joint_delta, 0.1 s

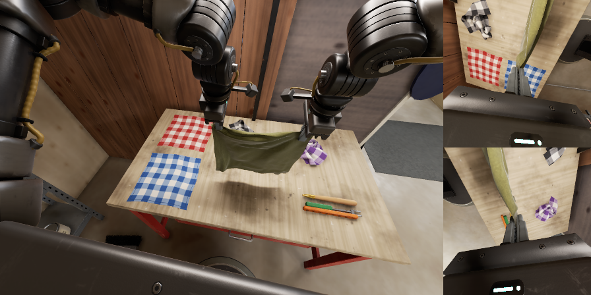R joints 122 22 -111 116 -70 12 92, 505 -157 1179, 20 0 -98, 98 1 20, 2. L joints 124 12 -112 111 -66 14 98, 505 93 1181, 20 0 -98, -98 -1 -20, 2. Torso joints 848. Base. Camera 125 14 1539, 63 12 -77, 18 -98 0

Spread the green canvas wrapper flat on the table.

R499507506549505521541498 L495506513542504518538498 B500500500
